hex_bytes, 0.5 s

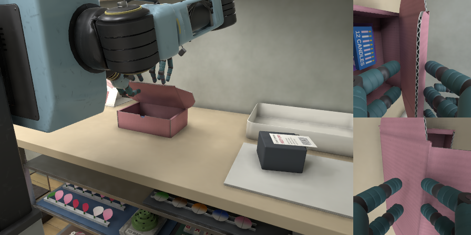R -58 161 931, -6 99 12, -37 9 -92, 22, tips 19 -19 131, 19 18 131, -19 19 132, -19 -19 131. L -156 180 901, 35 45 82, 19 -89 41, 28, tips 19 23 131, 19 -22 131, -19 -22 131, -19 23 131. Base. Camera 1223, 0 33 95, 100 -1 0

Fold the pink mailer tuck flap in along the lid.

80A6ED9047797ED812D358008008008007F28048008008008008008009AC8DE71BF2D734775C0A800800800800800800800800800800800800800800800
